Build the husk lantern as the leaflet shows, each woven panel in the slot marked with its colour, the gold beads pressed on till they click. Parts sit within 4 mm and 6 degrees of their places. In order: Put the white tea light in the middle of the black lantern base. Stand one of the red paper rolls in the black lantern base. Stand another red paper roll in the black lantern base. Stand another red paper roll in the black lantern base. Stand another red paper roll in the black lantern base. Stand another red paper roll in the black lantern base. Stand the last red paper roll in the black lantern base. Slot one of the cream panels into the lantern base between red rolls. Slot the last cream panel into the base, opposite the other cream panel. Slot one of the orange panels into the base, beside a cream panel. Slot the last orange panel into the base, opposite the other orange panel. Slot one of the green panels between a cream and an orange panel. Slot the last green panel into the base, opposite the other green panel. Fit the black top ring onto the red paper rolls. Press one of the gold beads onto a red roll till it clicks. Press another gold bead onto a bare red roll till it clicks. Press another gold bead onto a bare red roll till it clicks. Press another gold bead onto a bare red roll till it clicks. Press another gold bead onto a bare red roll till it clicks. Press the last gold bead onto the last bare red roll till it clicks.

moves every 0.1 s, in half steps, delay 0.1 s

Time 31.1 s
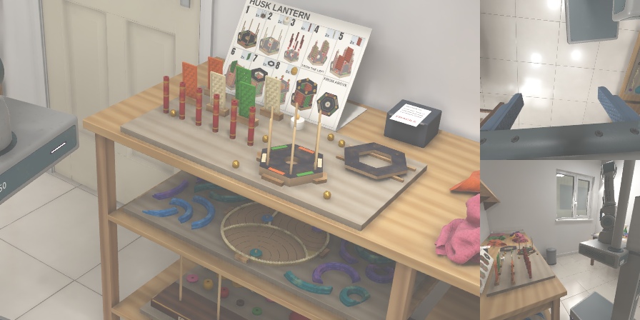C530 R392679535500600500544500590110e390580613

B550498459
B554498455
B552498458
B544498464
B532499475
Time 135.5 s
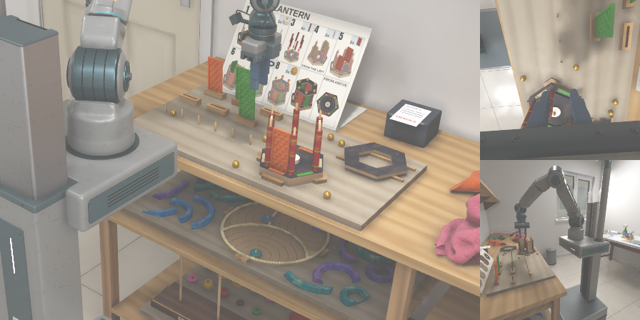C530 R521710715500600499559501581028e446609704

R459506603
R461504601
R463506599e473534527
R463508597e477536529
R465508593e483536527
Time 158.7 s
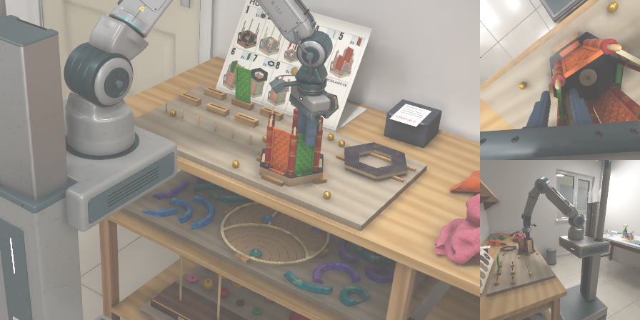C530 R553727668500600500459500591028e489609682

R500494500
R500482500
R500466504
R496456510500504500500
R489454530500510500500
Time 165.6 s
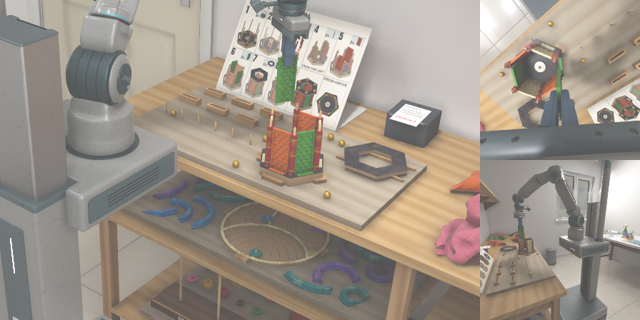C530 R541691695499600500460500592004e462595683

R500520496
R500514500
hold
hold
hold
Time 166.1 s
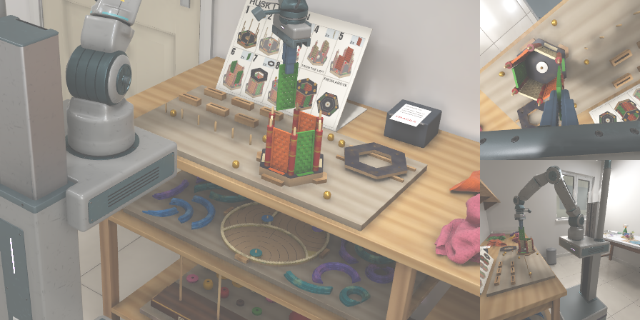C530 R541694695499600500460500592004e463596684

R498508500
R498518498
R498532498
R500546500
R500562500
R500576500
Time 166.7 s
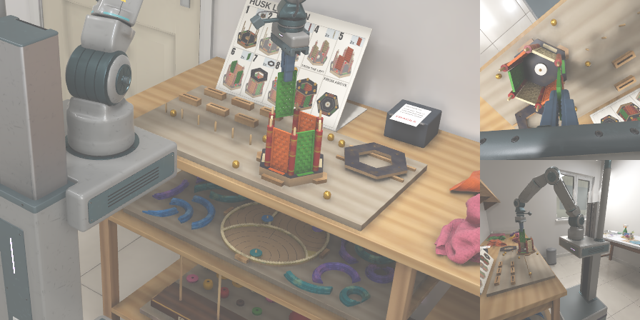C530 R541703695499600500460500592004e466599687

R500578500e527532529
R500572500e527532527
R500556500e521524517
R500534498
R500516498
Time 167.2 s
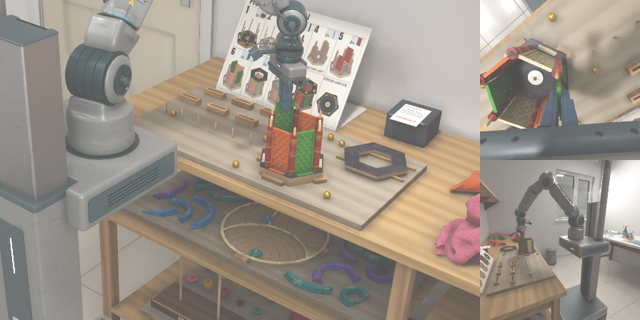C530 R541721695499600500460500592004e473607692

R500504500
hold
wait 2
R500502500
R500506500
R500510500
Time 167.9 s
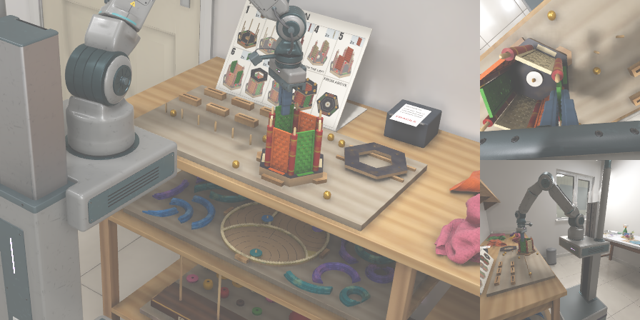C530 R540722695499600500460500592004e473607693

R500510500
R500510500
R500510500
R500508500
R498508500
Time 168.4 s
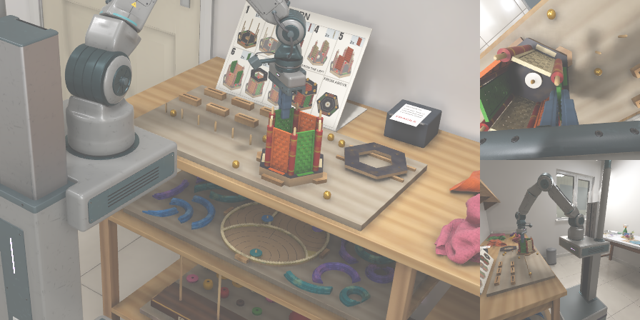C530 R541725695499600500460500592004e475608693

R498508502
R500508502
hold
hold
R500500500500500500524
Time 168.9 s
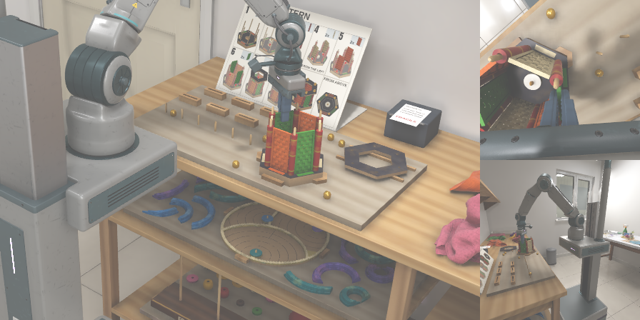C530 R540727695499600499460500592004e475609694

hold
hold
R500500500
R500498500
R500488500
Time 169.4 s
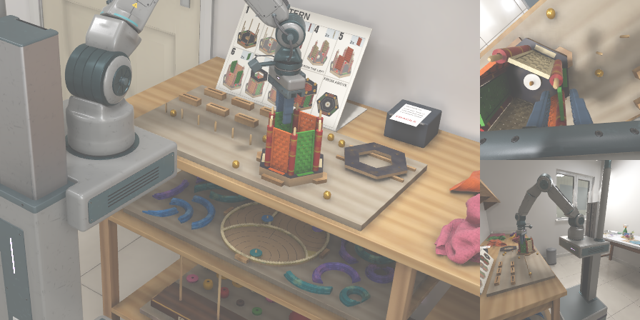C530 R540727695499600499460500592028e475609694

R500472500
R506450502
R520438503
R548446508
R576466513e536528509
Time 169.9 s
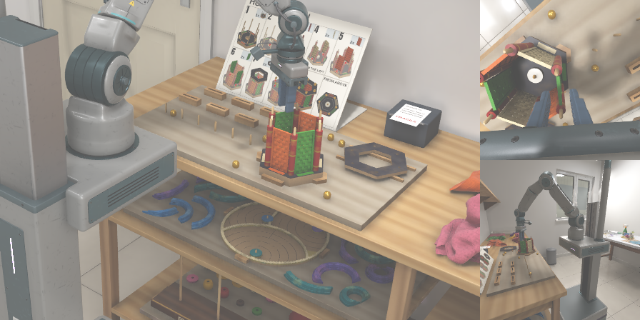C530 R543715695500600500460500592028e473606691

R599490519e561550516
R605508521500498500524e574564514
R605522521
R601530521
R595536519
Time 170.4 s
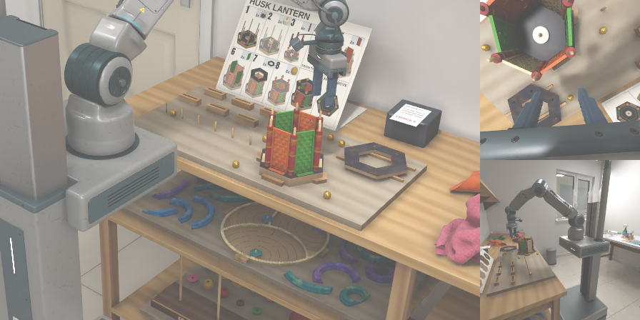C530 R570716700499600499459500591052e493623693

R587544517
R574554514
R562562512
R548566510
R536568509
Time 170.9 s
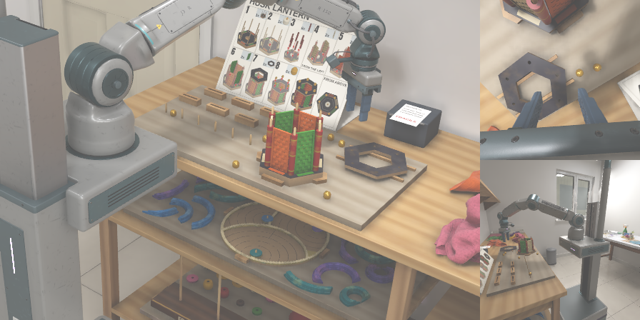C530 R590729704499600499459500591052e510645690

R524568507
R516566503
R506552502
R502536500
R500518500
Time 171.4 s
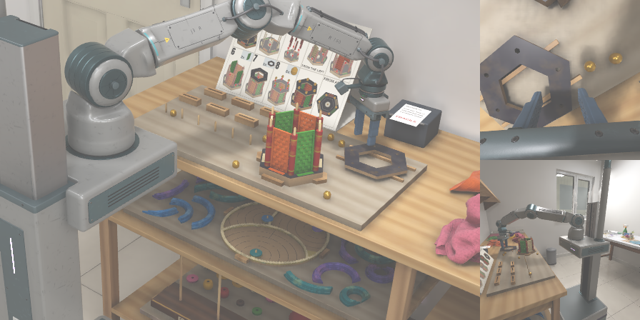C530 R595746705499600499459500591052e515658688

hold
hold
hold
R500508500
R500518500
R498524500e500518506
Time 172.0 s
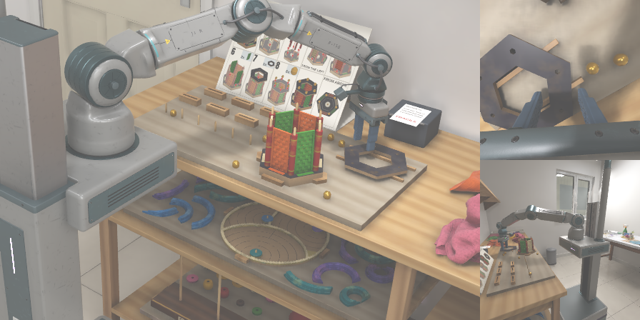C530 R595750705499600500459500591052e515659688

R498520500
R500512502
hold
hold
R498500500500500500460
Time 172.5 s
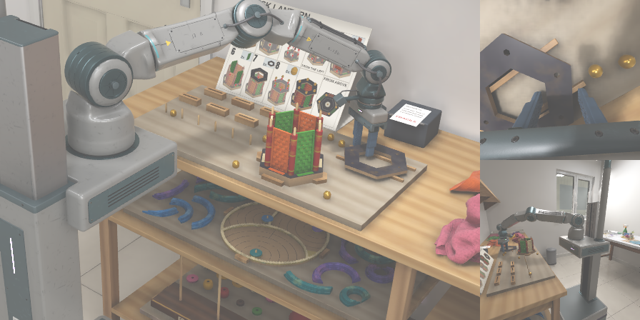C530 R595752705499600500459500591052e515661688

R498500500500500500460
R500500500500500500464
hold
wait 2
R500486500
R500470500
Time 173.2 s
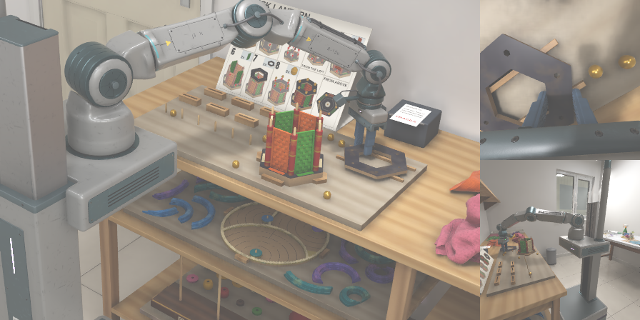C530 R595752705499600500459500591036e515661688

R496444498
R492422498
R486406496
R478400495
R464400493e456418511
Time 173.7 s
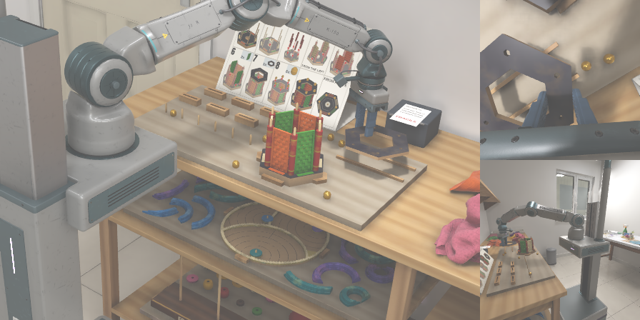C530 R592730704500600500459500591036e510645689

R450404490e446414514
R436416488e436410510
R423430485e428410508
R409450481e420416507
R401464481
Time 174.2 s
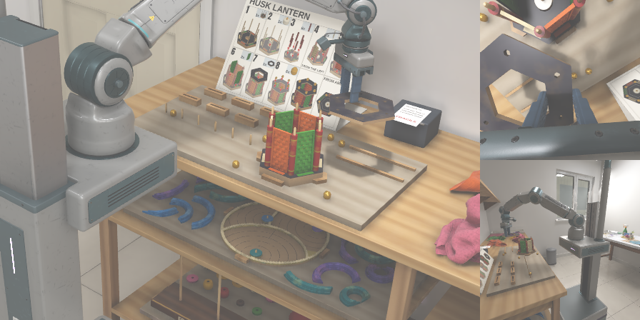C530 R574709701500600500459500591036e492620692

R401476481
R403486481
R407496481
R415506483
R430520486
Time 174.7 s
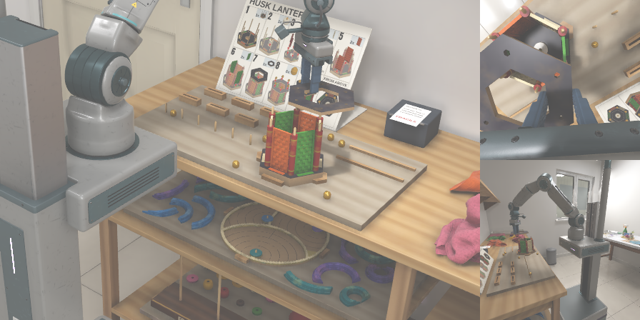C530 R548706696500600500459500591036e472604689

R446534490
R470536495e490502508
R488530496e502510512
R498516500
R500506500
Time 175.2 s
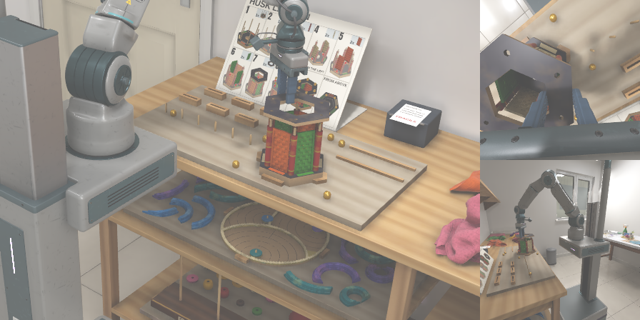C530 R541714695499600499459500591036e470604690

hold
hold
hold
R500502500
R502506500
R502510500
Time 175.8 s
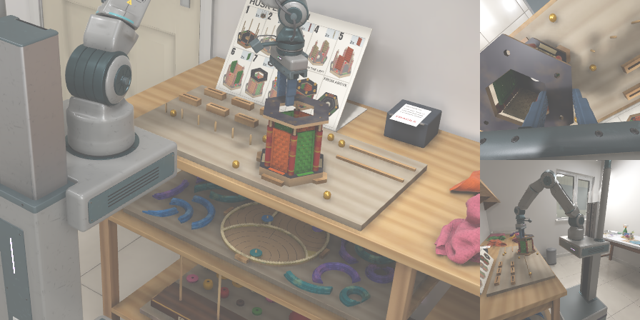C530 R541714695499600499459500591036e470604691

R500512500
R500510498
R500510500
R500510500
R500510500
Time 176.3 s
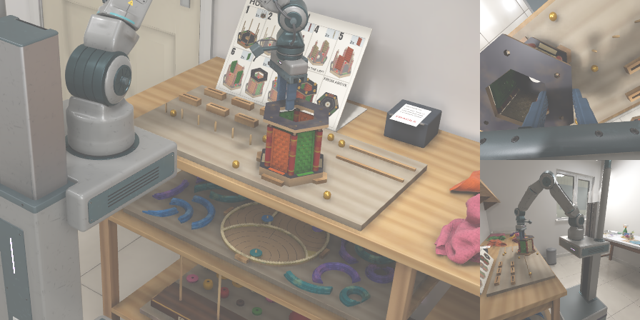C530 R541718695499600499459500591036e471605691

R500510500
R500510500
R500510500
R500508500
R500504500
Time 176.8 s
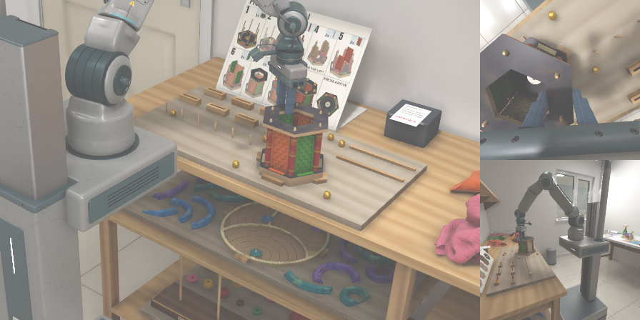C530 R541720695499600499459500591036e473606692

hold
hold
R500500500500502500515
hold
R500500500500500500500
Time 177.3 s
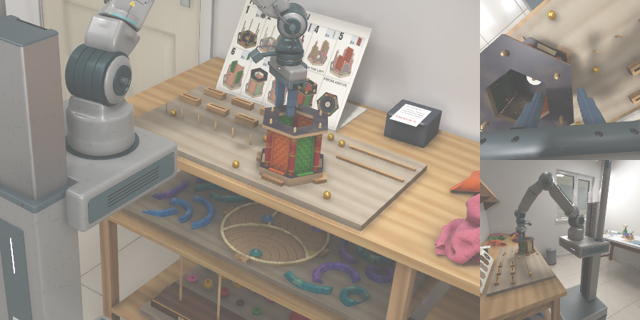C530 R541721695499600499460500591051e473607692

hold
R500492500
R500480500
R494470504
R482464511500504500500
R461468527500508500500
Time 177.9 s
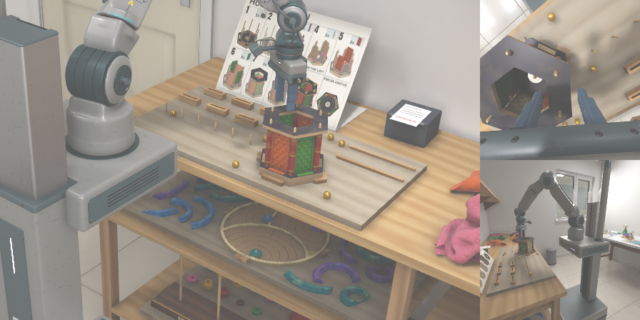C530 R539715696499600500461500592051e469603691

R437484544500512500500e442484510
R422500557500516500500e436490516
R414514561500518500500e437496518
R412520561500518500500e439502520
R412524561500518500500e441506520
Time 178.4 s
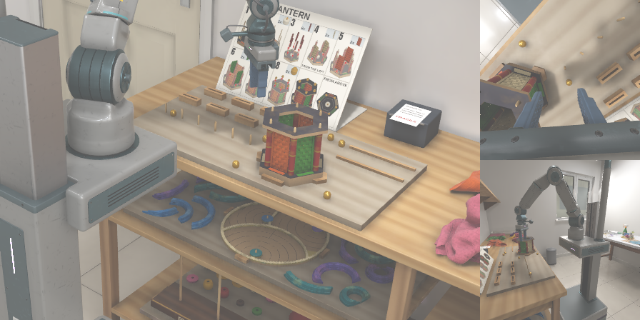C530 R517716712500600499476501597051e453601695

R414528561500518502483e443510522
R416530561500518502500e445514522
R416530561500518500500e445516522
R418530559500516500500e445518522
R420532555502516500500e449522522
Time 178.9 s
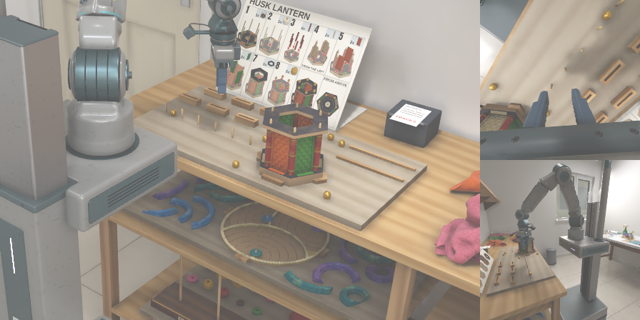C530 R494724729500600499492501600034e437605701

R426534554502514500500e451524522
R428536550500514502500
R432538548500514502500
R437542546500514500500
R443544540500512500500
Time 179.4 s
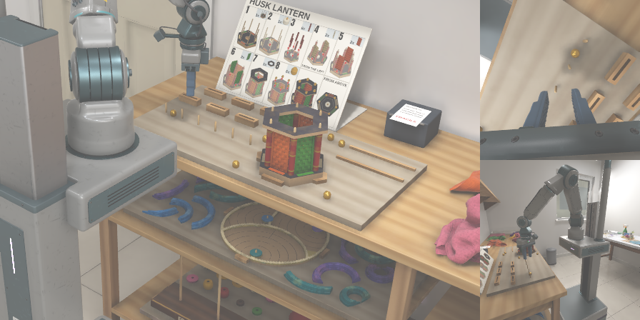C530 R476735742500600499506501600034e425613707

R449548536502510500500
R461552527502508500500
R475550519e487538524
R488540510
R496526502
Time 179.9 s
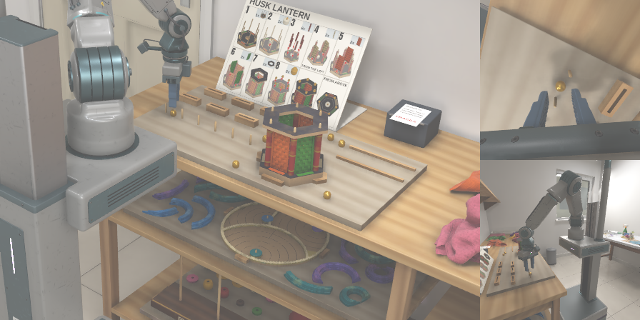C530 R468746747500600499510501599034e420622713

hold
hold
hold
R500500500500502500500
hold
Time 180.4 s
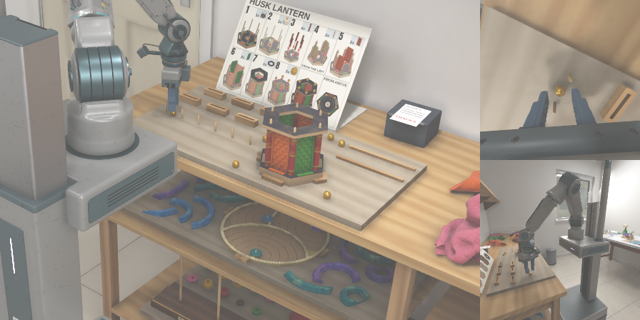C530 R468747747499600499511501599034e421623714

R500500500500500500500
R500504500
R500516500
R500524500
R500526500
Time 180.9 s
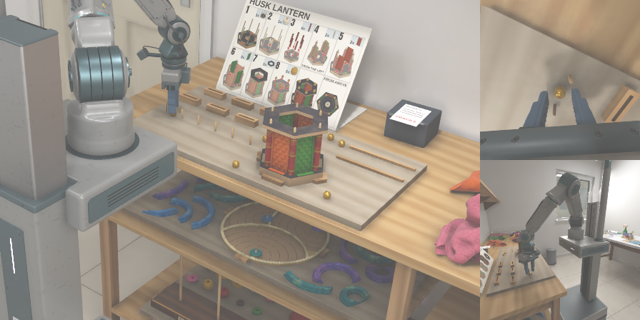C530 R468751747499600499511501599034e421625715

R500518500
R500508500
R500502500
hold
R500500500500500500467
hold
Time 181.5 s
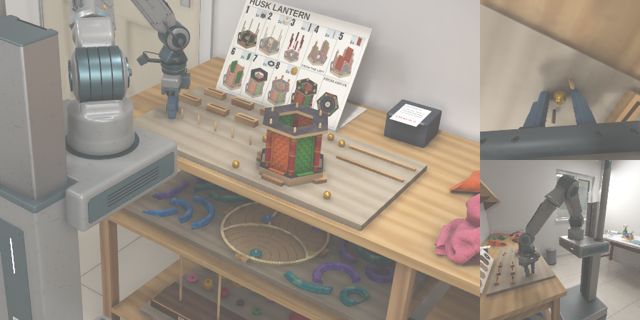C530 R468753747499600499511501599033e422626716

hold
hold
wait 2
R500488498
R502472498
R506448492
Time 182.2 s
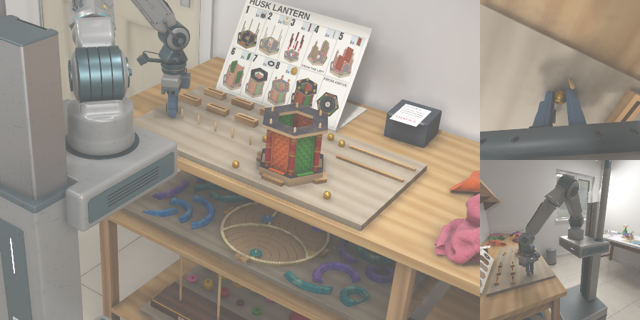C530 R468751747500600499511501599017e422624715

R513430484
R529422467e501448462
R542426453
R554442438
R564456430
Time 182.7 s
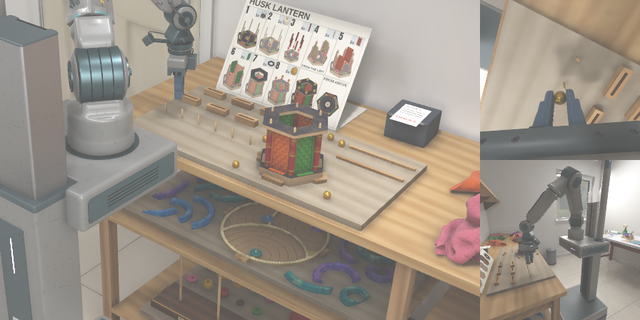C530 R475733739500600500511500599017e424610705

R568466426
R568470424e541470477
R567472422e541474477
R567474422e545476476
R568474424
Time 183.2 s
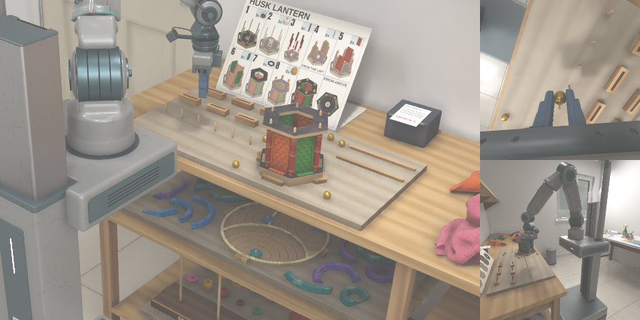C530 R493724719499600500511500599017e437602697

R568472426
R566474426
R564474428
R562476430
R560478432e536496485
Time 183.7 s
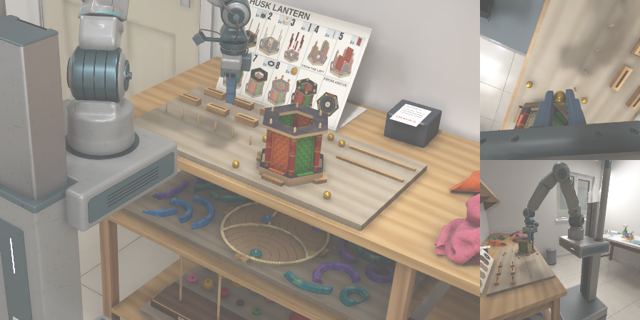C530 R511717699499600500511500599017e449597690

R558478434e536498487
R554480438
R554482440
R550486444
R542490451
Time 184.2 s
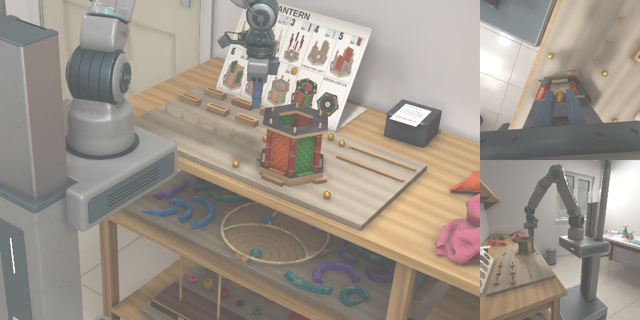C530 R527711680499600500511500599017e460596685

R535496461498500498500
R521506477
R508512492
R502510498
hold
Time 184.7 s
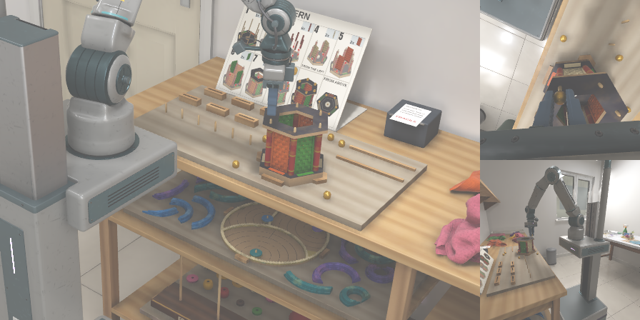C530 R532712674500600499511501599017e465597685

hold
hold
R498508500
R498516500
R500520500
R500518500
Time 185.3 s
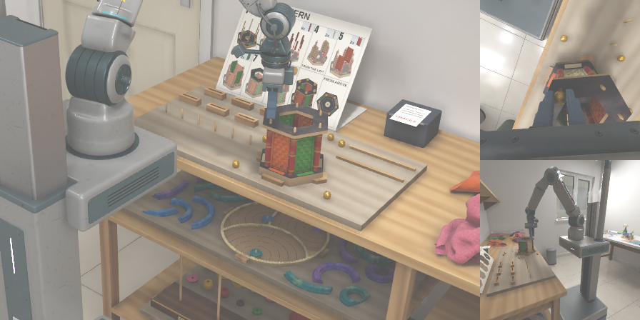C530 R531715674500600499511501599017e466598686

R500516500
R500516500
R500516500
R500516500
R500516500
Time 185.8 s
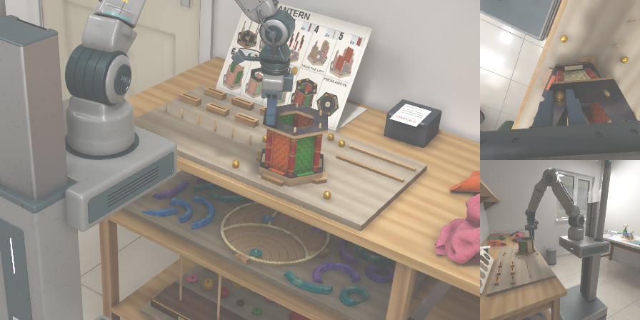C530 R531718674500600499511501599017e468600686

hold
R500508500
R500502500e498504506
R500500500e498504506
hold
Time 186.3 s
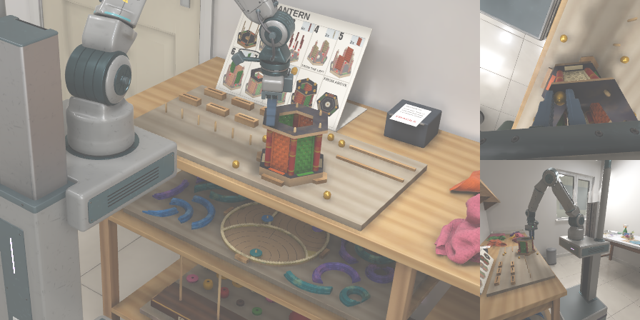C530 R531718674500600499511501599017e468600687

hold
R500500500500500500517
hold
hold
hold
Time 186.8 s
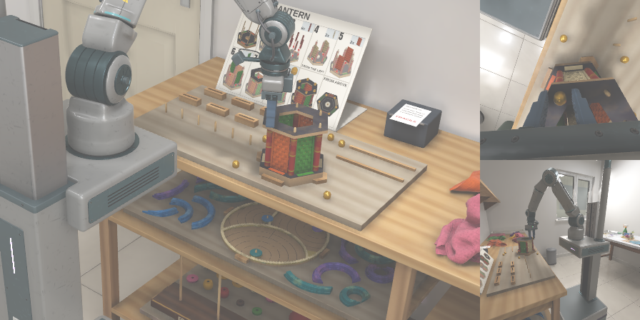C530 R531718674500600499511501599034e468600687

R500494500
R500484500
R496474502
R488468502
R472480507
R452504514
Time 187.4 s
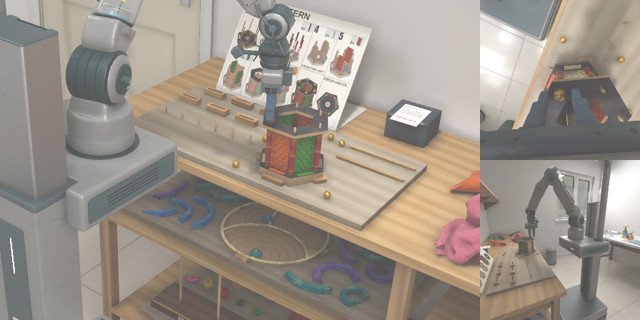C530 R530713675500600499511501599034e462596684

R443532518
R441554518
R448566516e505518524
R462572509e521526527
R476572507e535530525
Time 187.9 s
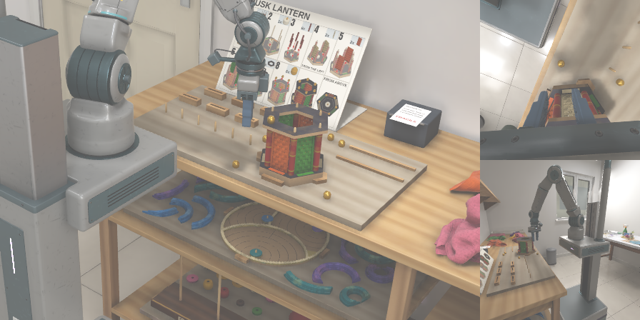C530 R515727679500600499511501599034e461599688

R486570504e543532521
R492566502e547534518
R494562500
R498552500
R500538500
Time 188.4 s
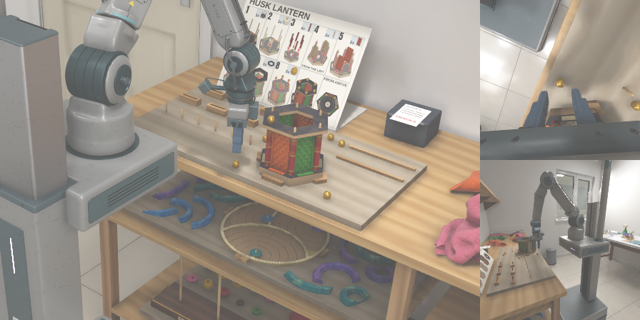C530 R512743680500600499511501599034e473607693

R500522500
hold
hold
hold
R498510502500500502500
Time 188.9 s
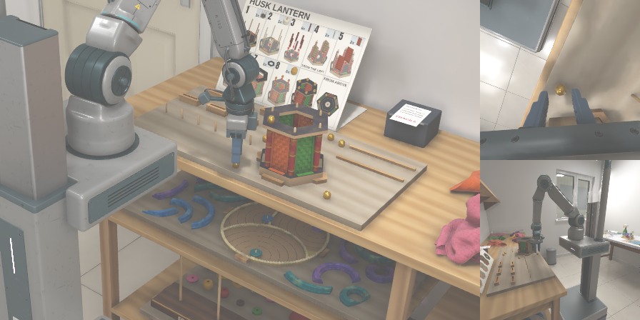C530 R512747680500600499511501599034e476609693

R498522502502500502500
R500526500
R500524498
R500516500
hold
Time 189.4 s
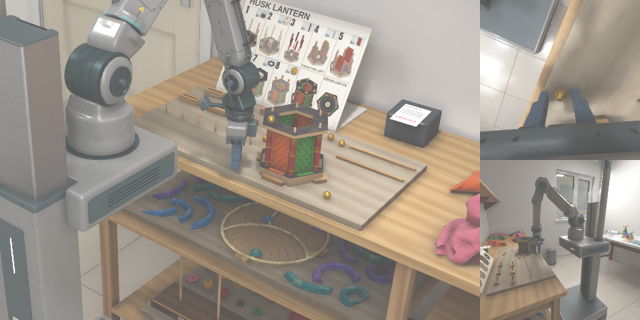C530 R512753680499600500511500599034e481612693

hold
R500498500500500500466
hold
hold
hold
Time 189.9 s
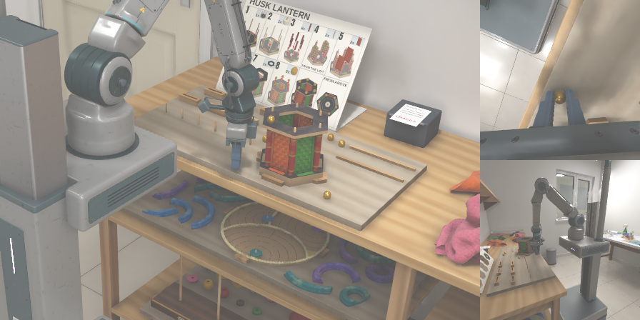C530 R512753680499600500511500599017e481612693

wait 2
R500488500
R500470500
R500444500
R502420502
R508404506e422452489
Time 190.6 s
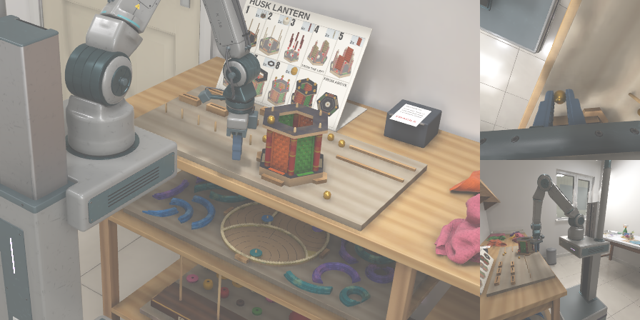C530 R512741680499600500511500599017e472605691

R514398508e421456485
R527398515
R541404521
R559420530
R571440538
